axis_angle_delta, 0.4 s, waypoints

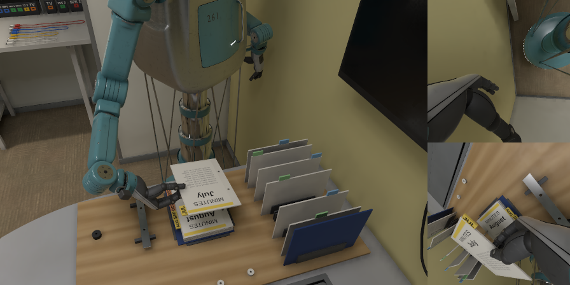R 290 -381 893, 51 86 5, 9 0 -100, 0, tips 15 39 124, 21 53 125, 4 53 125. L 15 319 888, -80 14 -59, -60 -29 74, 96, tips 15 12 123, 21 -106 124, 4 -106 125. Base. Camera 728 -795 1592, -47 59 -66, 77 63 2

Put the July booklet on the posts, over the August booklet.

right position: -1.8 0.3 -1.8; rotation: 0.69 0.33 -0.64 5.9; thumb: 0.0 1.6 -0.6; index: -0.1 -0.8 -0.3; middle: 0.0 -0.4 -0.1
left position: 0.0 0.0 0.0
base: 0.0 0.0 0.0
